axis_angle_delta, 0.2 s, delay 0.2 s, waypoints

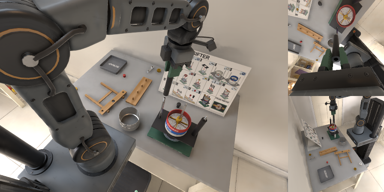R 357 -146 405, 0 0 -100, -73 -68 0, 21. Base. Camera -36 -217 741, 57 25 -78, 45 -89 5

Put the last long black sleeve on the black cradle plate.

position: -0.2 0.0 -0.4; rotation: -0.39 0.34 0.86 0.6; gripper: 0.0
base: 0.0 0.0 0.0
